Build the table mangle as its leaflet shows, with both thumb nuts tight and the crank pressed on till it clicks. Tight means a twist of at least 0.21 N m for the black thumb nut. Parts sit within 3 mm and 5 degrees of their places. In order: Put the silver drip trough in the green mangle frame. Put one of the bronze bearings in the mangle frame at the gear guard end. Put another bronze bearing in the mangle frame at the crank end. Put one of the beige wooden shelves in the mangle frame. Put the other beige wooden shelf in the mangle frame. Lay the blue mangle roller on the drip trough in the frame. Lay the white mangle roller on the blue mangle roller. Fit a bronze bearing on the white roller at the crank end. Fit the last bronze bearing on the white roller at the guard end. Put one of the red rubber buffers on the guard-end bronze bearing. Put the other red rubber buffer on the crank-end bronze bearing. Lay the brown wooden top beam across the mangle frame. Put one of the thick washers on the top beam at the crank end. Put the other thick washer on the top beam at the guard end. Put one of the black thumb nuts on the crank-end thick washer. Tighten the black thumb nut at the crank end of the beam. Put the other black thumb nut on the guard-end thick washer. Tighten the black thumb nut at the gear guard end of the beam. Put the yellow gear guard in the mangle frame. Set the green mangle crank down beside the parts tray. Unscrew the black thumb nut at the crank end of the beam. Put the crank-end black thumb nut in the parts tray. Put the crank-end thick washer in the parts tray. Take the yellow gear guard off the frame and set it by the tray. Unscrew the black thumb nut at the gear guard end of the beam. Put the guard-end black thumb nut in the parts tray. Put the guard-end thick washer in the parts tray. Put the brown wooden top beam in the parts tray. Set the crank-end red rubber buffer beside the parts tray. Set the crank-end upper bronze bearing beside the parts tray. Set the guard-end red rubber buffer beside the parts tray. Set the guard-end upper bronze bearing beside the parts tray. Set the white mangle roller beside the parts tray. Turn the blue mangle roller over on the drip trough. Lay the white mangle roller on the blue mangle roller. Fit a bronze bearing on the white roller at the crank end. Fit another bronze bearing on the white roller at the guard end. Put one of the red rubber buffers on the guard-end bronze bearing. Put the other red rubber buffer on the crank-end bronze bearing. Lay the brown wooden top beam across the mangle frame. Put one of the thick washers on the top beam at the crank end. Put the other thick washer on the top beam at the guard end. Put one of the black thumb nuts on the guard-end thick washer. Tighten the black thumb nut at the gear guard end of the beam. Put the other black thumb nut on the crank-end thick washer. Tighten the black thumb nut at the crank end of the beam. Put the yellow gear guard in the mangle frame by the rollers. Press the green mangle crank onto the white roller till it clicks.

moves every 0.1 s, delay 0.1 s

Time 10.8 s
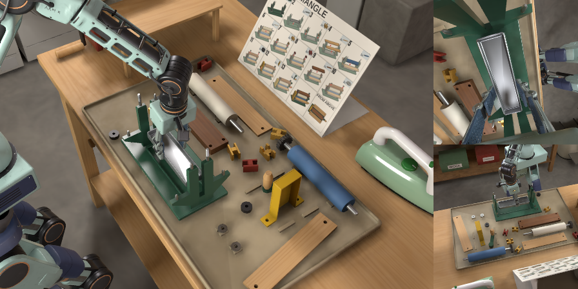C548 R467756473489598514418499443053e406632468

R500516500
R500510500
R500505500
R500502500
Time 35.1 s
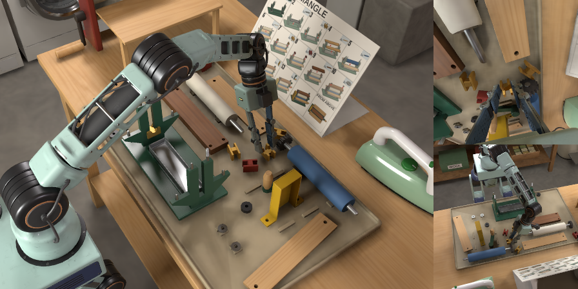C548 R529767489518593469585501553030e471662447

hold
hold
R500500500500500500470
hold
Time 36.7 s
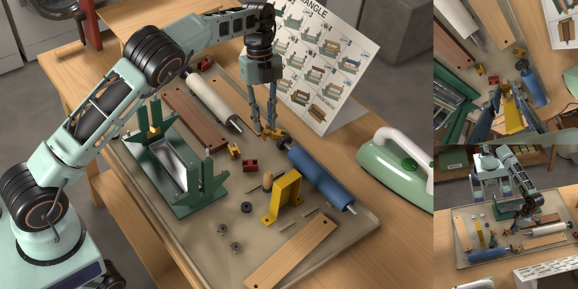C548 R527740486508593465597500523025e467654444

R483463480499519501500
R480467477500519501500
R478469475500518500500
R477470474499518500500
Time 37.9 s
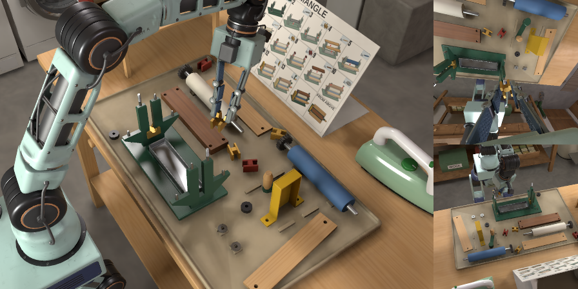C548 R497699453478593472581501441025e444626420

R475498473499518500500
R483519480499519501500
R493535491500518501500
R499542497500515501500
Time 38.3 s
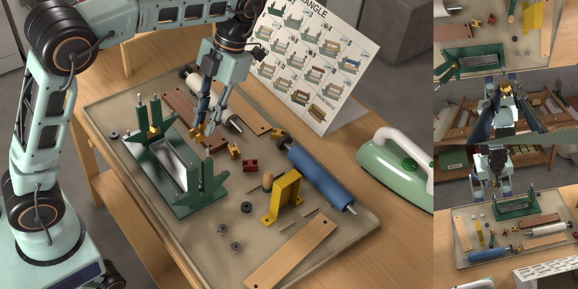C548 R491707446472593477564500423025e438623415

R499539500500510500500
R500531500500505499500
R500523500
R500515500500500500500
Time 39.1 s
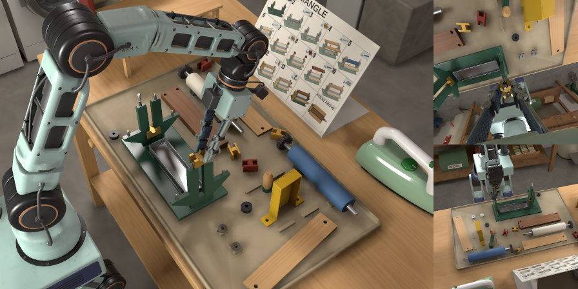C548 R491724446469593480556500417025e443625416

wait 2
R500501500
R500503500
R500504500
R500505500
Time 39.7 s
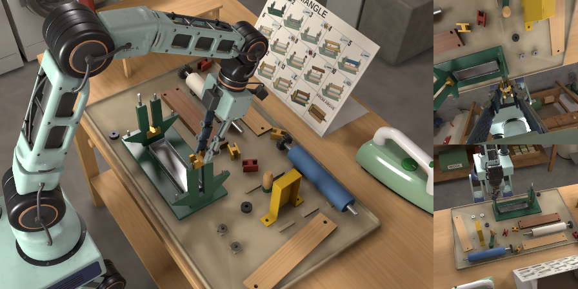C548 R491724446469593480556500417025e443625417

R500505500
R500505500
R501505500
R500505500e504501497
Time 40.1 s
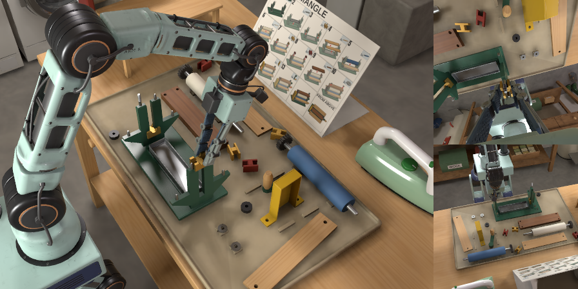C548 R491727446469593479556500417025e444626417

R500505500
R501504499
R500502500
hold
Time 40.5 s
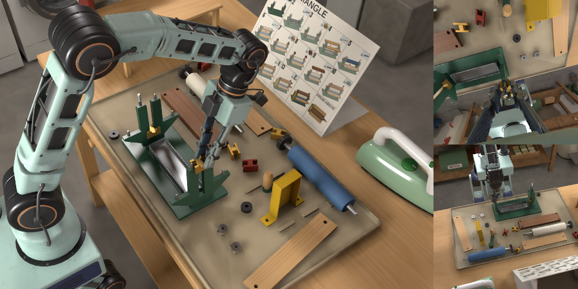C548 R491729446469593480556500417025e445626416

hold
hold
R501507500
R501516500
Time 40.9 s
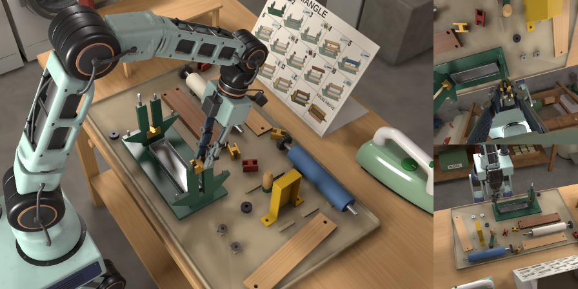C548 R491730446470593480556500417025e446626417

R501525500
R500530500
R500534500
R501534500
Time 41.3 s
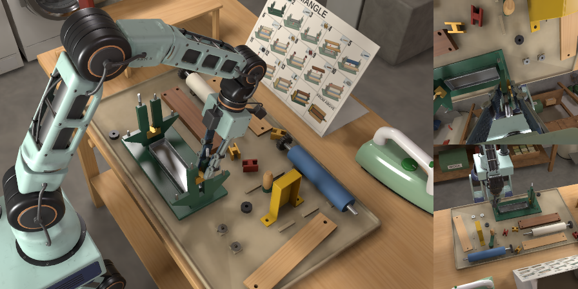C548 R491744446469593479556500417025e451629419

R501530500
R501526500
R501519500
R501512500
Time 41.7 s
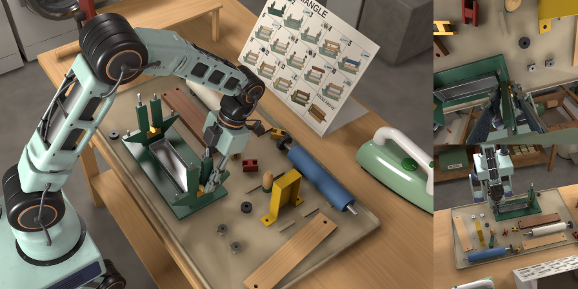C548 R491755446469593479556500417025e456633421

R501506500
R501503500501499499515
R501502500501499499512
R500501500500500500500
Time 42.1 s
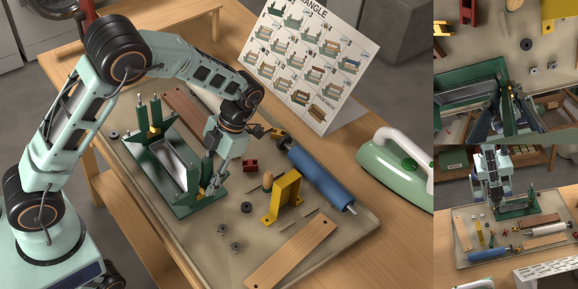C548 R491756446470593480557501418038e457634421

hold
R500498500
R500490500
R500479500
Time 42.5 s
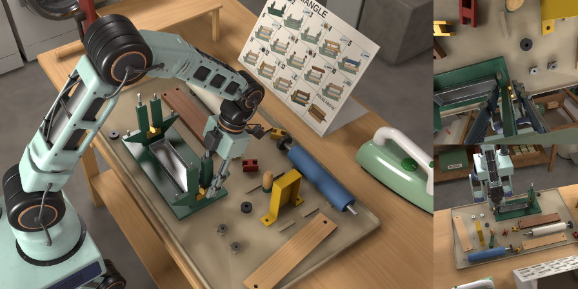C548 R491753446470593480557501418038e456633421

R499464500
R499454500
R499447500
R499446500500500500527
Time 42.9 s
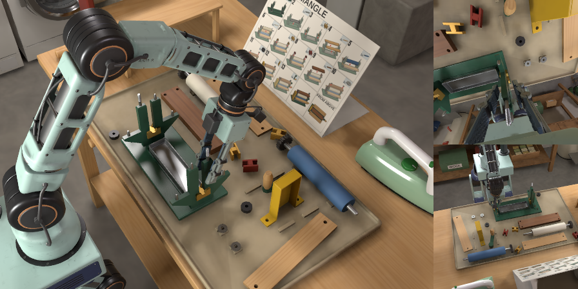C548 R491736446470593480557501418038e447627417

R501445500501499498500
R504448497502498497500
R514461489503497497500
R527479480503497496500
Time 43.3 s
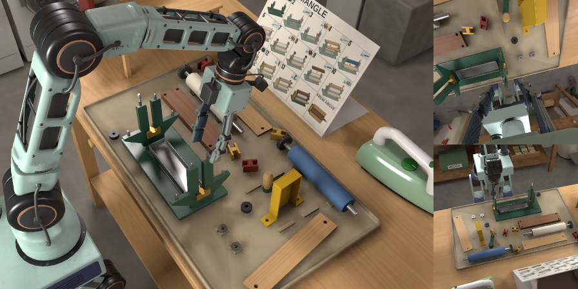C548 R493715444475595483559501419065e438622413

R535503474503497496500
R536522473503497496500
R536532474503498495500
R535534475504498495500
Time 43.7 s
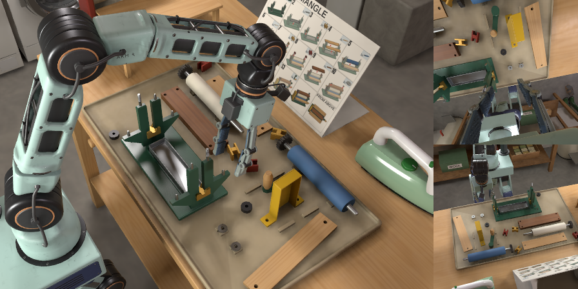C548 R510723431482598487562501422065e444624411

R535533474504497495500
R535533474503497495500
R535533474503497494500
R535534474504497494500
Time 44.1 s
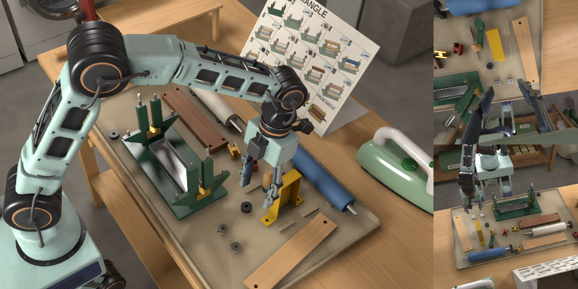C548 R526737420489599492566501425065e454629408

R535533474504497495500
R534533475504498495500
R530535478504498495500
R524535483503497495500
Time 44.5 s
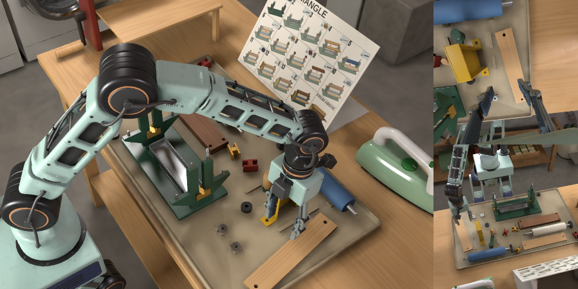C548 R539752410495600498569502427065e465637403

R516530489502498496500
R508524495502499497500
R503516498
R501509500501500498500
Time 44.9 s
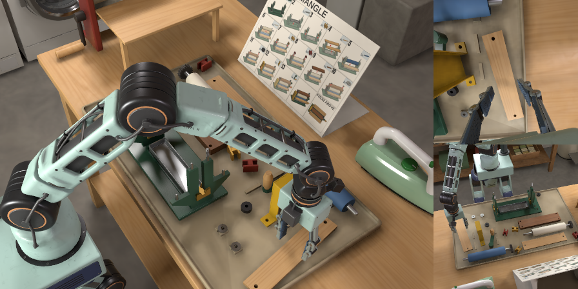C548 R542761407498600500570502428065e471642400

R500505500
R500503500
hold
hold
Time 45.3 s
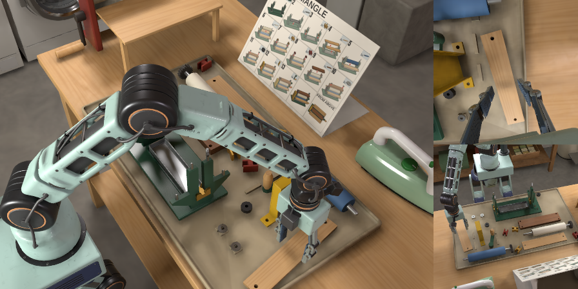C548 R542763408499600501570501428065e471642400

hold
R497504498
R494509496
R493514494499500500500
R494515495
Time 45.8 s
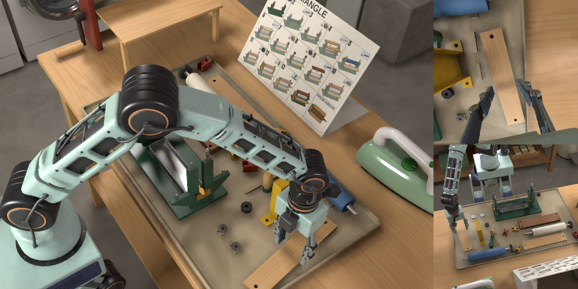C548 R540766406499600500570501428065e471642400

R497512498
R499507499
R500504500
hold
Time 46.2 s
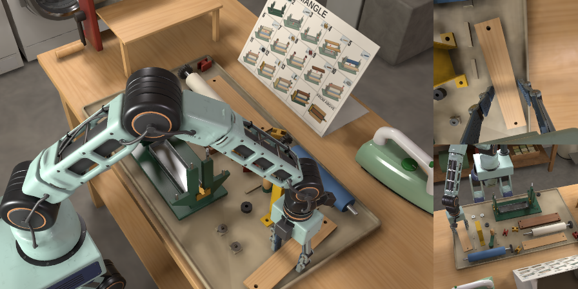C548 R540770405499600500570500428065e472643399

hold
R500500500500500501460
R500500500500500501460
R500501500500500500460
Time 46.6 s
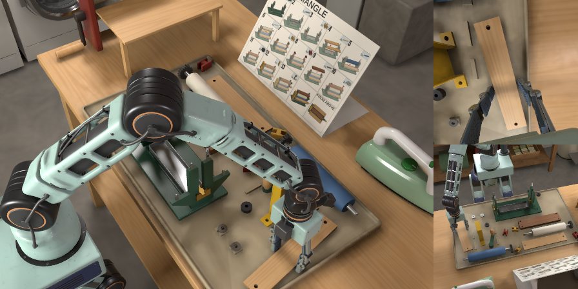C548 R540770405499600500570501428057e473644400

R500500500500500500460
R500501500500500500490
R500501500500500500490
R500501500500500500490
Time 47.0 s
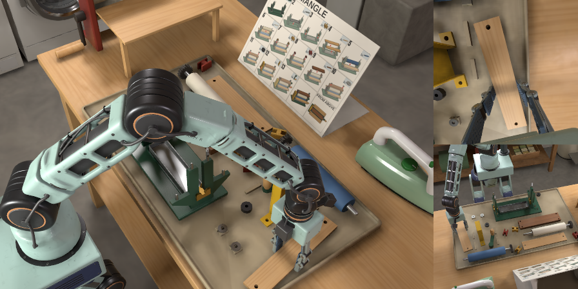C548 R540770405499600500570501428055e473644399

Re500500508
Re499500518
Re499500524
Re499502525
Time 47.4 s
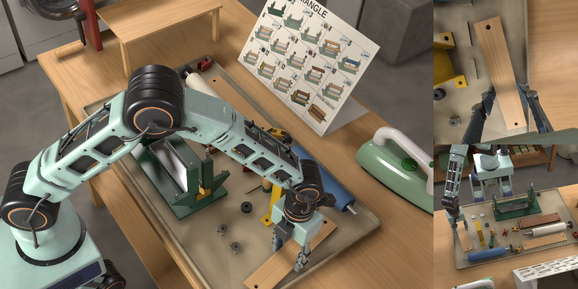C548 R540770405499600500570501428055e473644406

Re499503526
Re499504526
Re500506527
Re499507527
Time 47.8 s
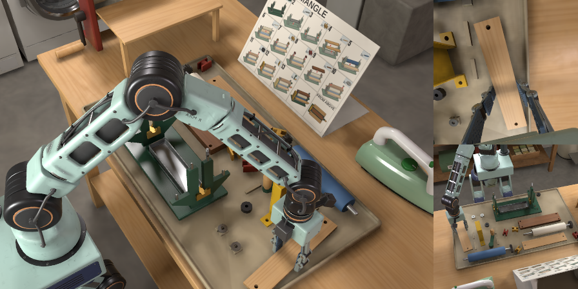C548 R540770405499600501570501428055e472645416

R500500501e499508527
R500496501e498505520
R500489500
R500479499
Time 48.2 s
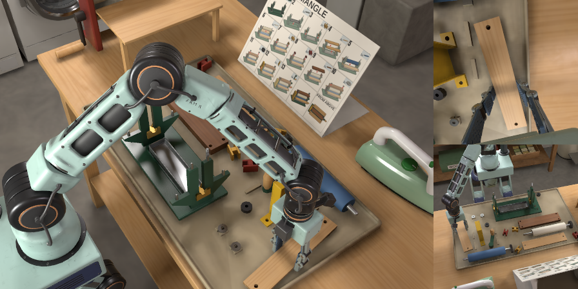C548 R539769406499600500570501428055e471647424

R500468499
R500459500
R500452501
R499449500
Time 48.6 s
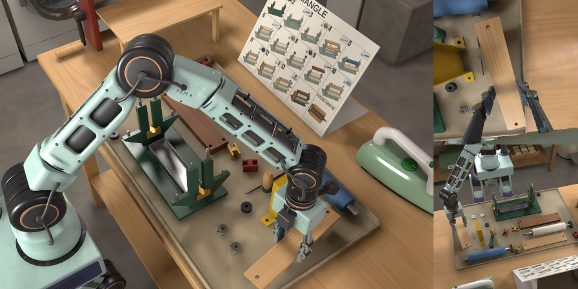C548 R540751406499600500570501428055e464640422

R500447500
R496448502e480485498
R490451506500498500500
R482458511500493500500
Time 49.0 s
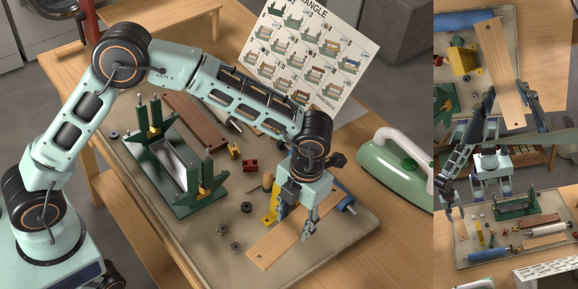C548 R538729407499600500571500429055e455632421

R474467515500487501500
R469479519500483501500
R466487521500482501500
R463491522500481501500
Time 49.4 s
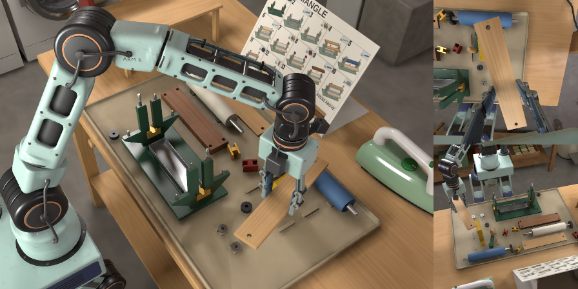C548 R525718414499600499585500447055e441624417

R463493522500481500500
R463494523500482500500
R463494522500482501500
R462493522500481501500
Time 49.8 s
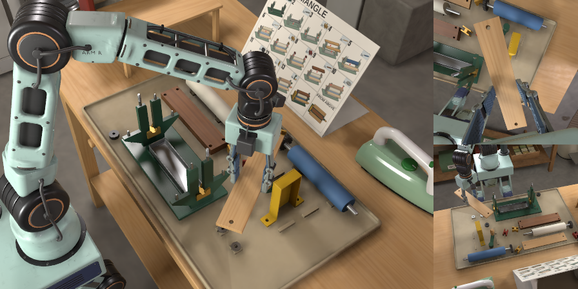C548 R511716423500600499595499469055e426619411

R463493522500482501500
R463494522500482501500
R463494523501482501500
R463494523501482501500
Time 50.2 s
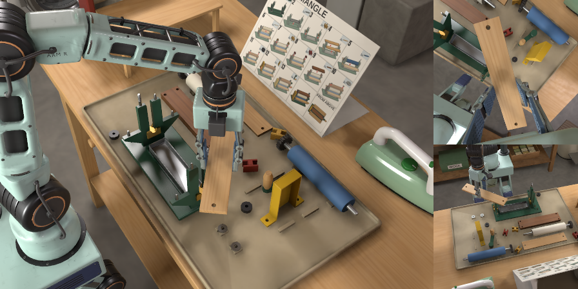C548 R493713433500600499600500500055e415616402

R463494522500482501500
R463494522500482501500e486500480
R463493522500481501500e490501479
R462494522501482501500
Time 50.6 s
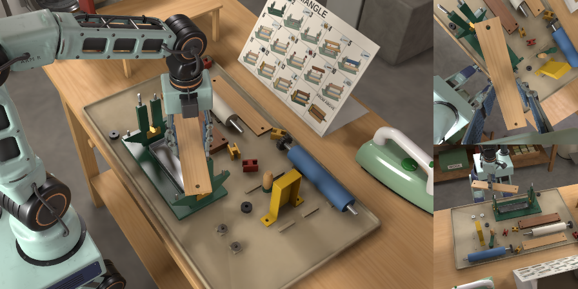C548 R477710443501600499596500528055e408616393

R462496523501482501500
R464502521500482501500
R466510520500482501500
R473525517501487501500
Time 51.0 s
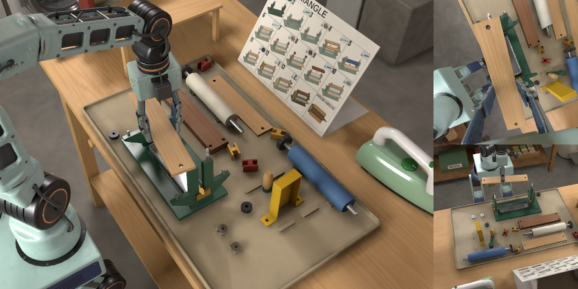C548 R461711452501600499585500553055e406617388

R482539512
R491549506
R497550502500500500500
R501544501
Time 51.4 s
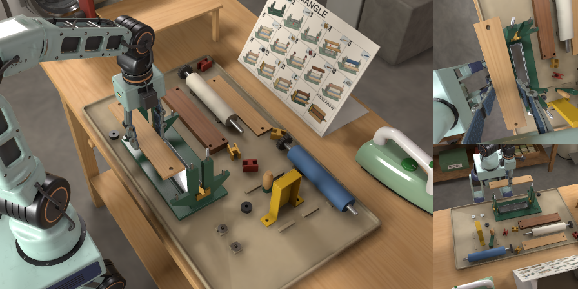C548 R456731455500600499582501557055e409616396

R504535502
R504526502
R504516502
R503509501
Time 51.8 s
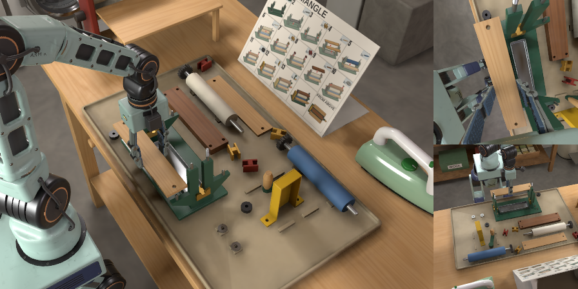C548 R457743456500600499582501557055e413616405

R502504501
R501502500
R500501500
hold
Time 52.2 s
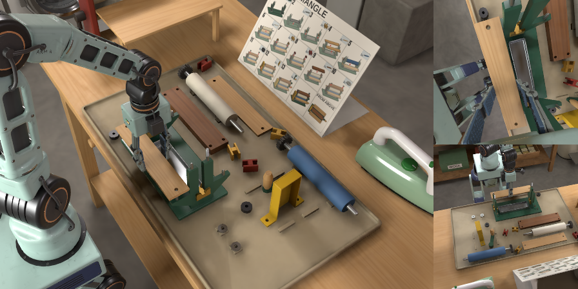C548 R458744457500600499582501557055e414617407

hold
R500500500
R501502499
R501504499
R500505499
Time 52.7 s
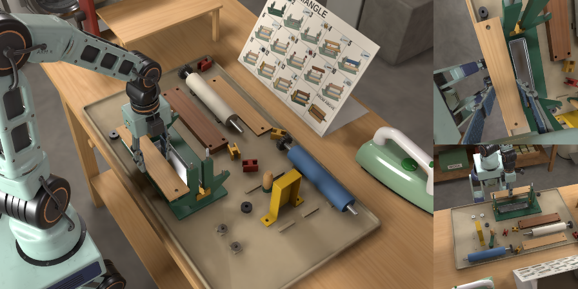C548 R458745456500600499582500557055e414617407

R500506499
R500506499
R500506500
R500505500
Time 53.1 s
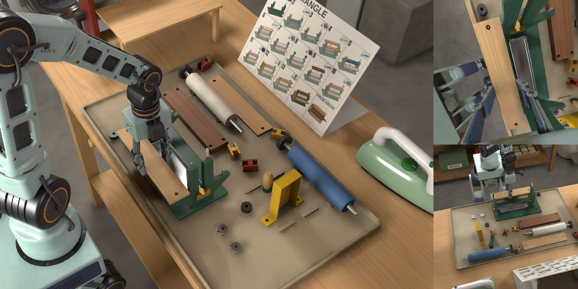C548 R458748456500600499582501557055e415617409

R500505500500500500500
R500505500
R500505500
R500505500
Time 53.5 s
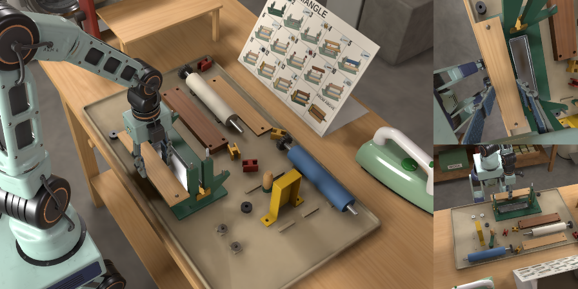C548 R458750456500600499582501557055e416617411

R500503500
R500500500500500500500
hold
hold
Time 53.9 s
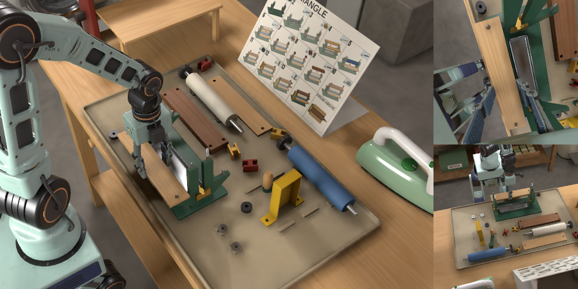C548 R458750456500600499582501557055e416617411

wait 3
R500500500500500500514
R500500500500500500513
hold
hold
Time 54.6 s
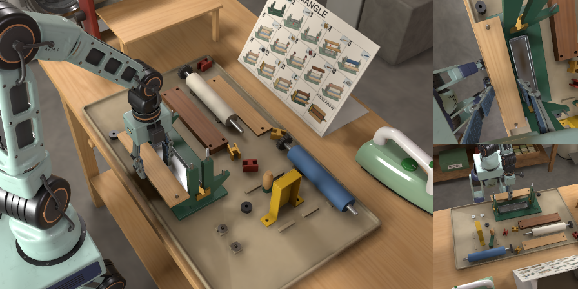C548 R458750456500600499582501557068e416617412

hold
R501494501
R503485502
R511481510
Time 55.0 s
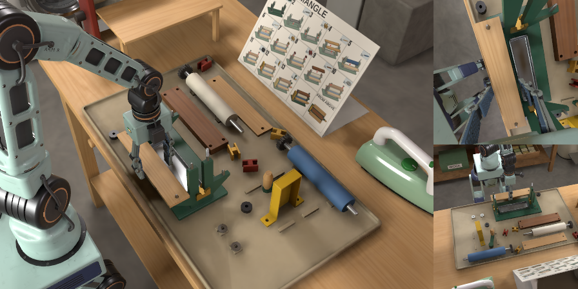C548 R458747457500600499582501557068e415617409

R522483521500500500494
R531492531
R535502535
R537509536
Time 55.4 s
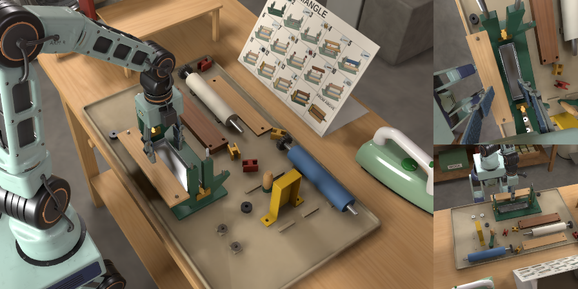C548 R468743466499600499582501557062e421619420

R538510537500500499500
R538510537
R537510536
R537510537
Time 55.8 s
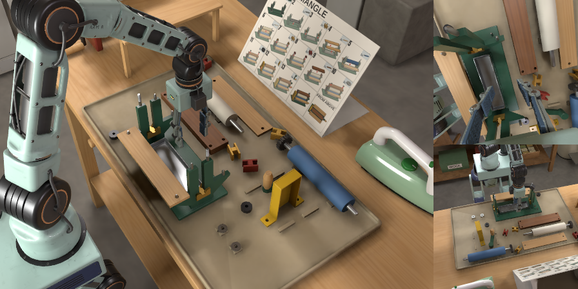C548 R486748484499600498582502557062e432628437

R537509537
R537509537e523528530
R538510537e524532530
R537510536e525534526
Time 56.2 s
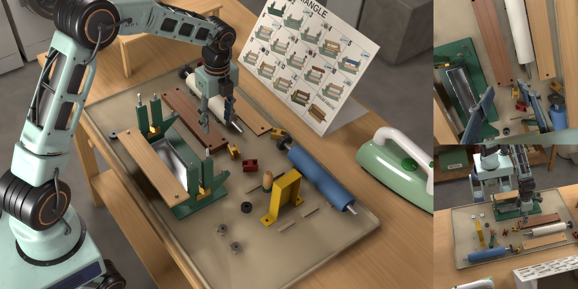C548 R502752500499600498582502557062e443641451

R537510537e527538524
R535510534e526540521
R532511532e524542518
R525512524e520536513
